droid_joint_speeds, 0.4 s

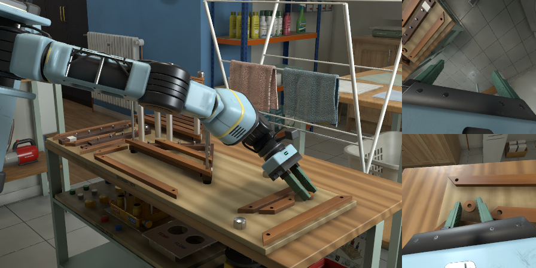R joints 90 57 -100 56 -137 64 105, 532 -707 31, 12 -73 -68, -99 -15 -1, 35. L joints 129 71 -95 115 101 -100 74, 408 369 273, 0 1 -100, -50 87 0, 110. Torso joints 462. Base. Camera -451 -1232 510, 71 64 -29, 67 -75 0

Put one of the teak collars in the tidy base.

[0.00, 0.01, 0.00, 0.01, -0.01, 0.01, 0.01, 1.00, 0.00, 0.00, 0.00, 0.00, 0.00, 0.00, 0.00, 0.00, 0.000, 0.000, 0.000, 0.000]
